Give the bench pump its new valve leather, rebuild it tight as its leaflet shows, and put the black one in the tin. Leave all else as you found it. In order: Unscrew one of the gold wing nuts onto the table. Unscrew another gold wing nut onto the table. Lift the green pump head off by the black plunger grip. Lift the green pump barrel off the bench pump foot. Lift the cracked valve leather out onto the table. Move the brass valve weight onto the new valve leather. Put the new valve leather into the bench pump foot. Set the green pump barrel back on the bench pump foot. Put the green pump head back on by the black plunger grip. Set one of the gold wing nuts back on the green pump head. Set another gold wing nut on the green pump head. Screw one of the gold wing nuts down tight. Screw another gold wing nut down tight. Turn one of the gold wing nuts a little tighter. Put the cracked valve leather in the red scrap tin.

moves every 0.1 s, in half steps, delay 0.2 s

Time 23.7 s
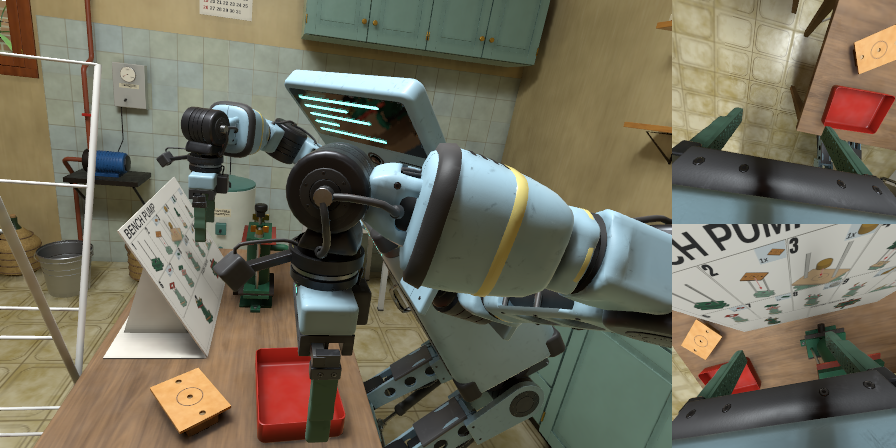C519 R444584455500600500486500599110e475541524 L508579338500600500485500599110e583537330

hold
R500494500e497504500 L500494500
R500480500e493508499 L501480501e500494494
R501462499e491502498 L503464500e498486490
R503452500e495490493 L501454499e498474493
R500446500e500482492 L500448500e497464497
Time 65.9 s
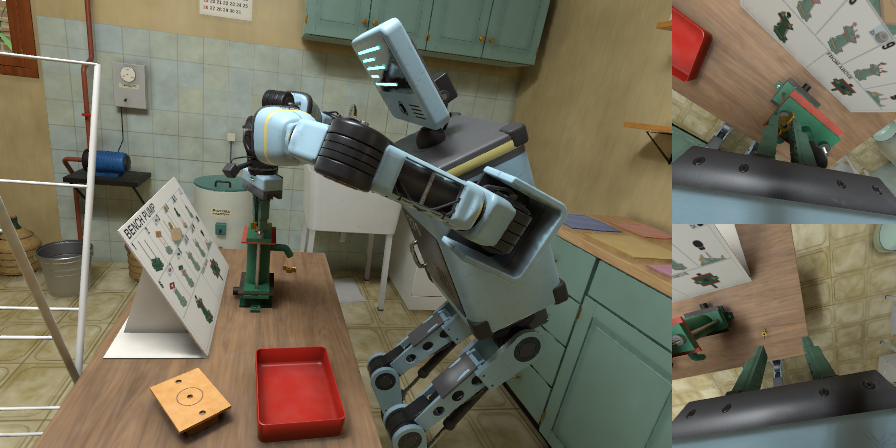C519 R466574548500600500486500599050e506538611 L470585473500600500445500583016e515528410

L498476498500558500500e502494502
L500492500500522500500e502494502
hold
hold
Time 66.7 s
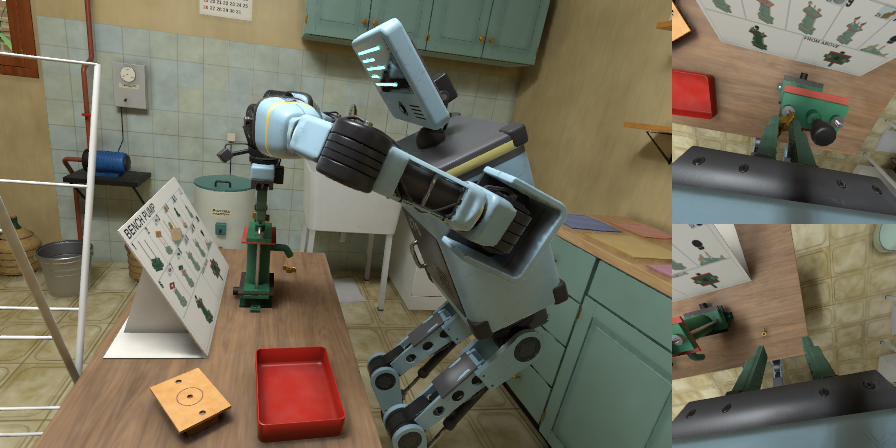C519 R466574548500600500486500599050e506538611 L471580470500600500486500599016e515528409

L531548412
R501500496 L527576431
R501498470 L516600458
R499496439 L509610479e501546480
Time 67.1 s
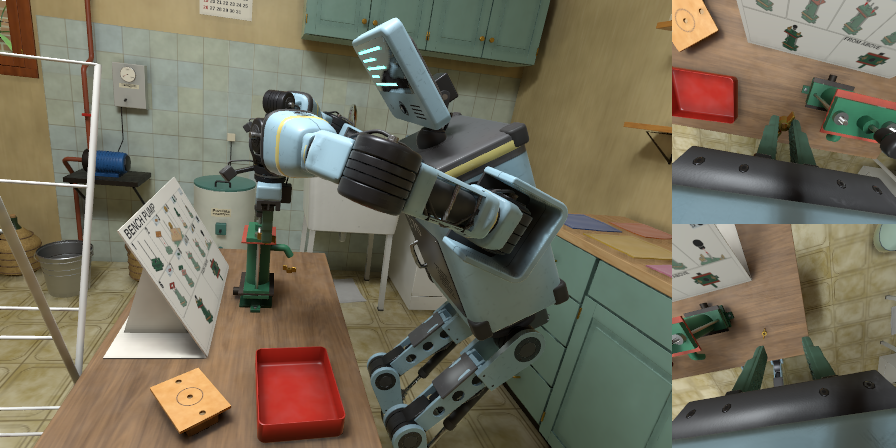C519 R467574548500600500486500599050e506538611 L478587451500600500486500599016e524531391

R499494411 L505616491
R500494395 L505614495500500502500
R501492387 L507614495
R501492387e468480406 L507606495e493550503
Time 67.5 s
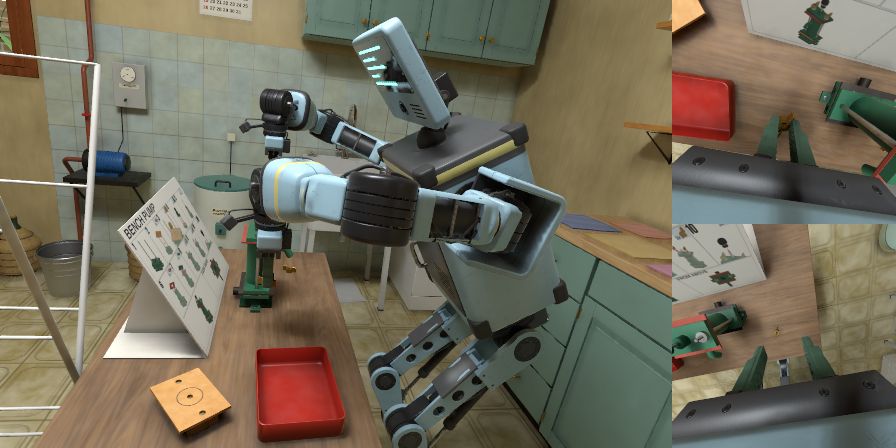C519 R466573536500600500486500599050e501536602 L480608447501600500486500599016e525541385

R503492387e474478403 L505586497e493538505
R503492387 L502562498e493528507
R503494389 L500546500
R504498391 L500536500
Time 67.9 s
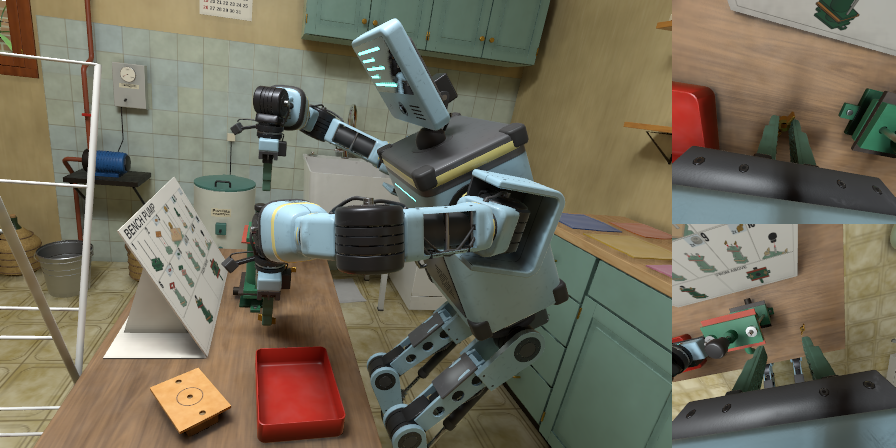C519 R467571509500600500486500599050e493532582 L482631446500600500486500599016e523552385

R507502410 L500522500
R508502432 L500506500500500500512
R503502464
hold
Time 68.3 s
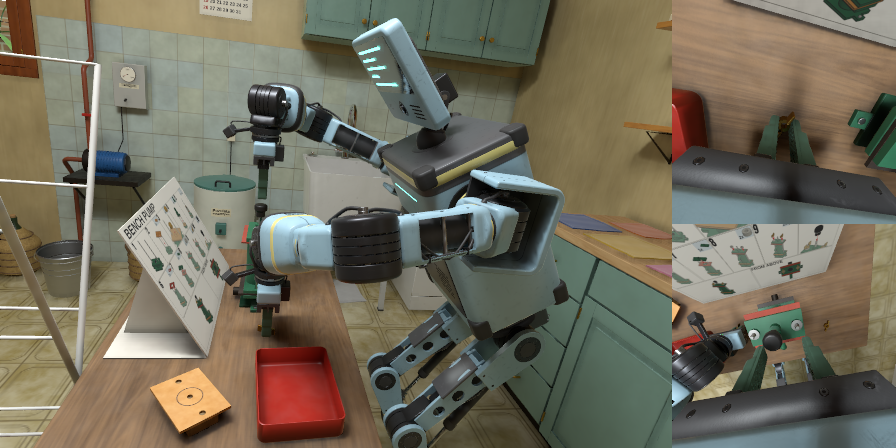C519 R468570488500600500486500599050e491530561 L482637446500600500486500599016e522556386

hold
L500494500
L500470500
L500442498500502500540
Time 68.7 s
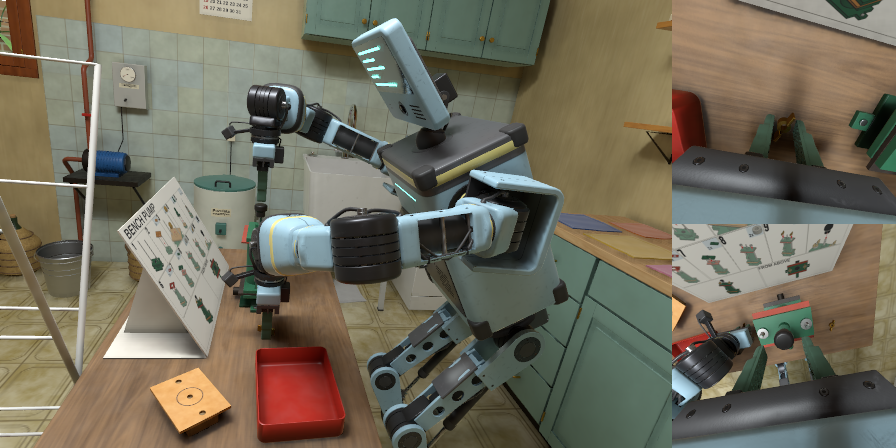C519 R468571485500600500486500599050e491530557 L482638446500600500486500599028e522556386

L503422494500516500540
L504414486500536500540e517456484
L507420483500566500540e521454481
L507432479500588500540
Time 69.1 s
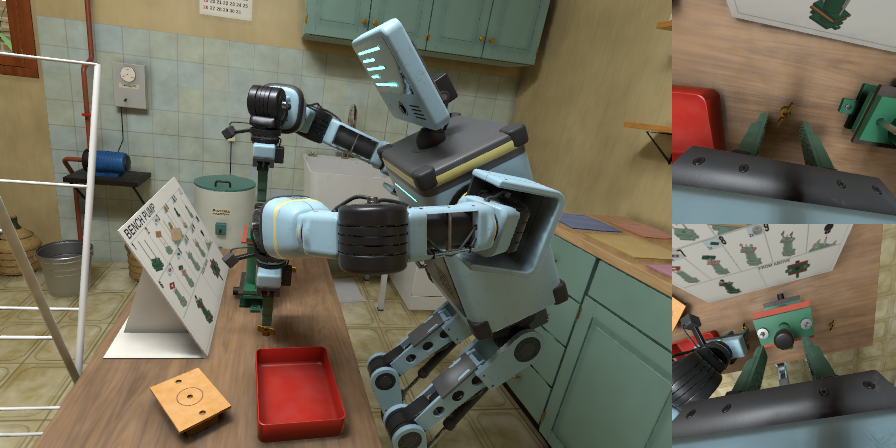C519 R468571485500600500486500599050e491530557 L482625445500600500495500600052e524551384

L508440475500600500526
L510442473500602500500
L510440473500602502500e525478480
L510442473500600502500e522474485
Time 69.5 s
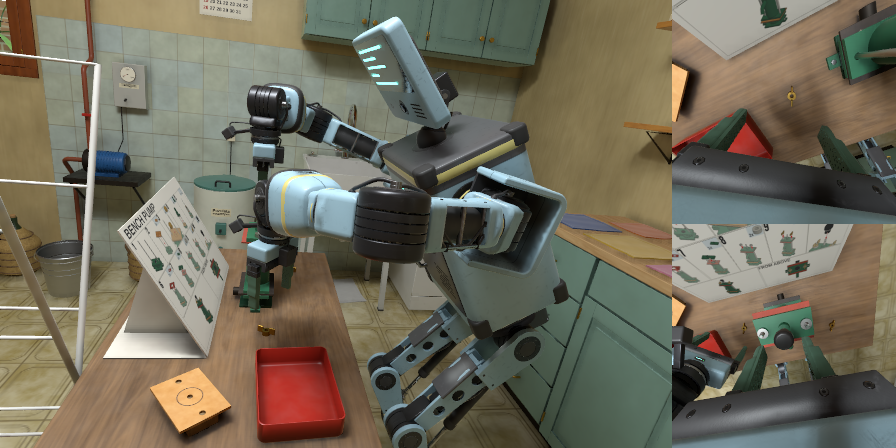C519 R468571485500600500486500599050e491530557 L484610440500600501557499582100e529544379

L508448475498590500500
L505456481498576500500
L504474488500544500500
L501492496500516500500
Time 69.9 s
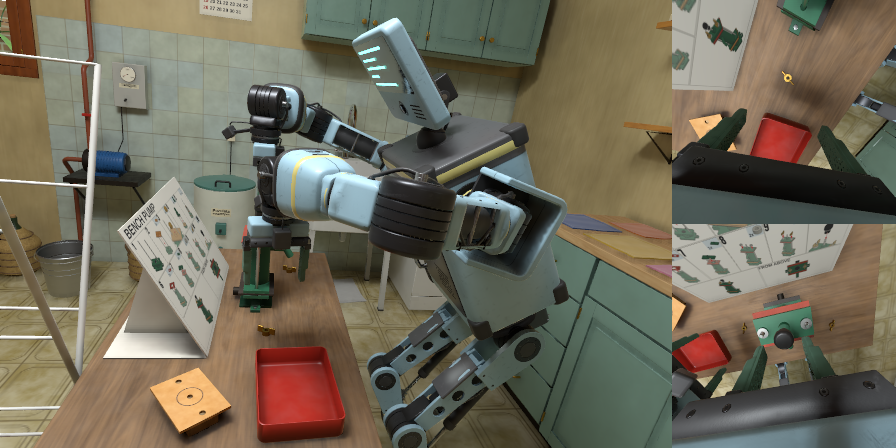C519 R468571485500600500486500599050e491530557 L485598435500600500596500527100e534540375

L500500500
hold
R500504500
R500518500
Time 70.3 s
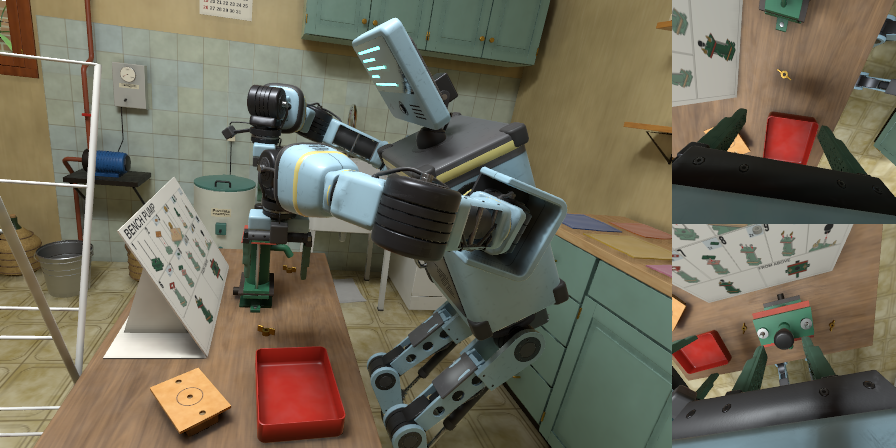C519 R468571485500600500486500599050e491530557 L486596434500600500599500514100e535540374

R500532500
R500540502
R500538502
R500524502
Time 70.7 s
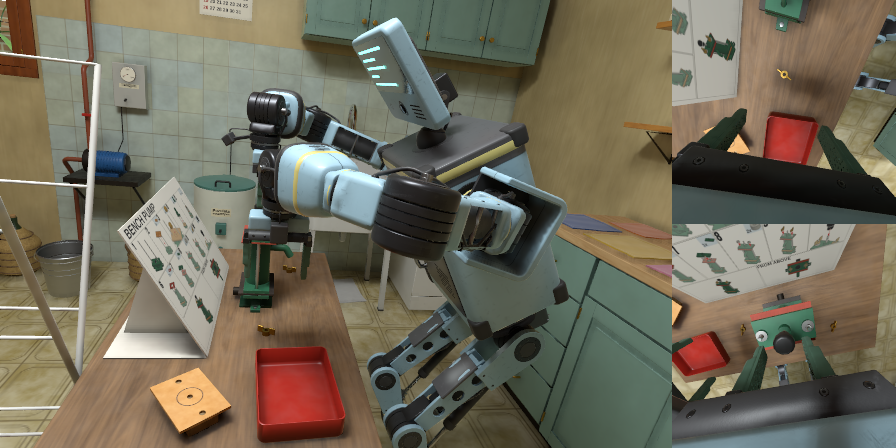C519 R468574485500600500486500599050e490532557 L486596434500600500599500514100e535540374

R500508500
hold
R500500500500500500460
R500500500500500500460
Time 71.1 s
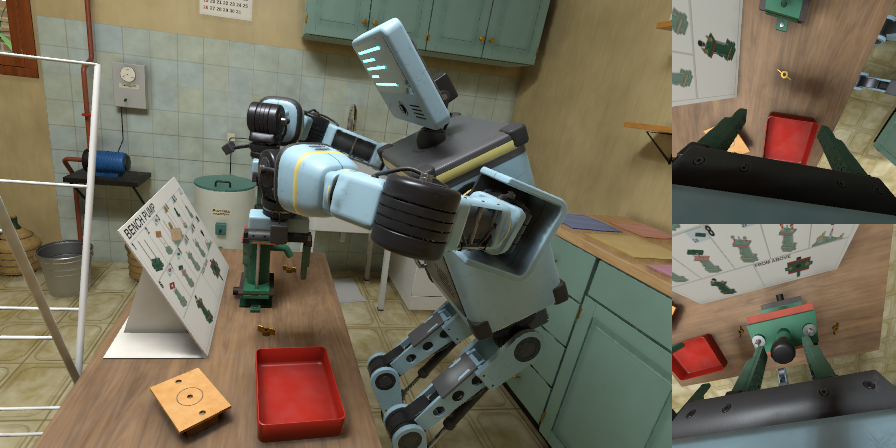C519 R468580485500600500486500599050e490535558 L486596434500600500599500514100e535540374

R500500500500500500460
R500500500500500500467
R500496500
R500476500
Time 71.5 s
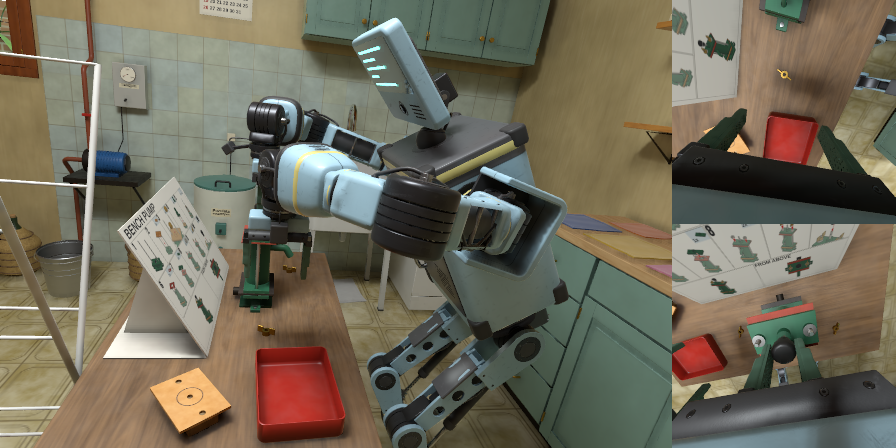C519 R468580485500600500486500599030e490535558 L486596434500600500599500514100e535540374

R500450500
R500428500
R500420500e514458486
R500426500e516456486
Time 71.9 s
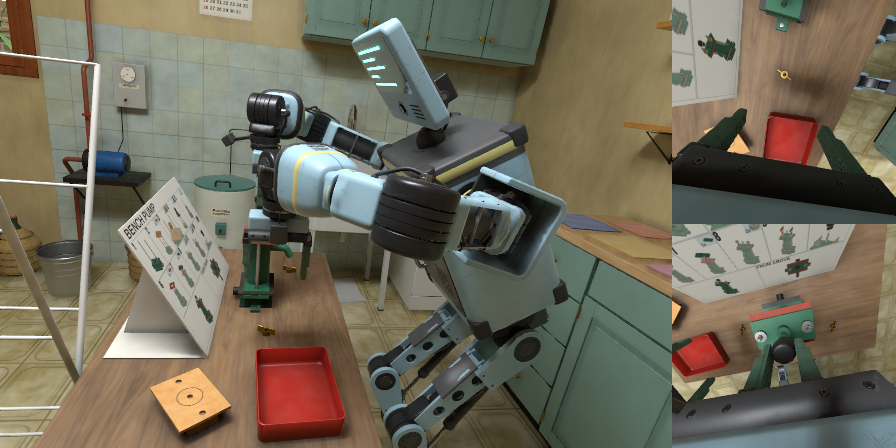C519 R468573485500600500486500599030e490532558 L486596434500600500599500514100e535540374

R500436500
R500444500
R500448500
R502440500e520458485
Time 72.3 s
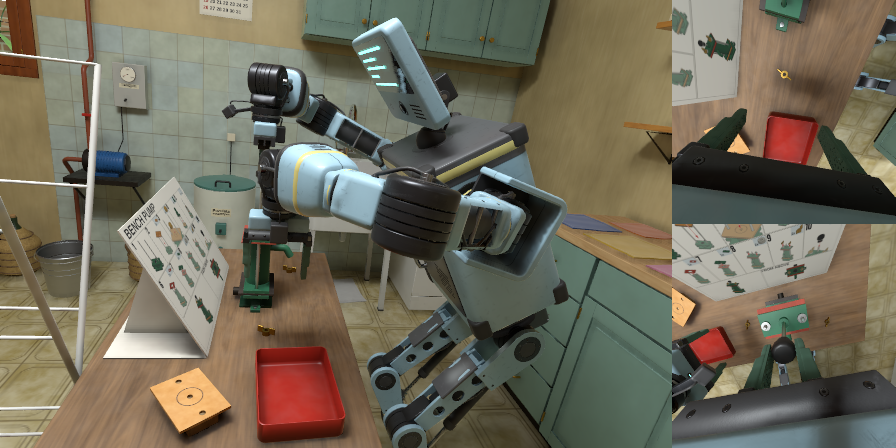C519 R468558485500600500486500599030e493524555 L486596434500600500599500514100e535539374

R502432500e527450484
R502432500e523460479
R502440498e519474481
R500462500e512484488
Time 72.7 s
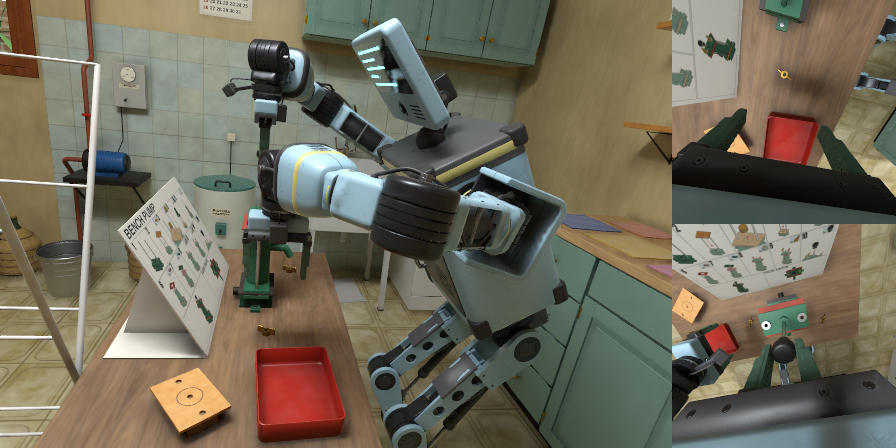C519 R468546485500600500486500599030e497517552 L486596434500600500599500514100e535540374

hold
R500496500
hold
hold
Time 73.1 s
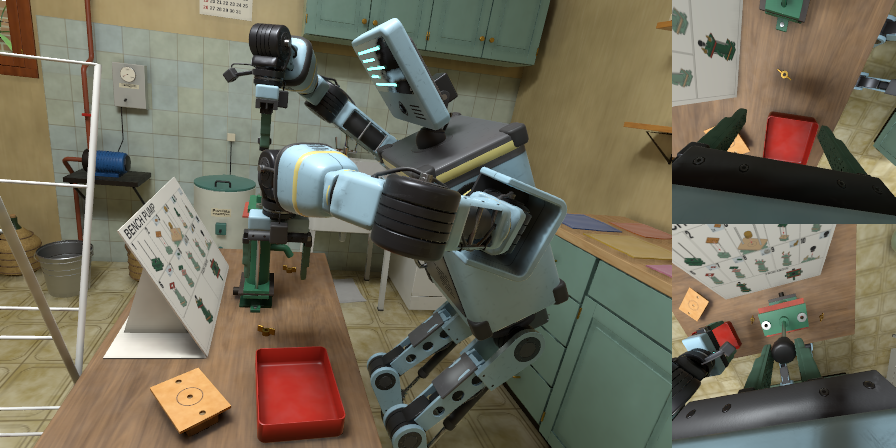C519 R468540485500600500486500599030e500513549 L486596434500600500599500514100e535540374

hold
hold
R502494502
hold
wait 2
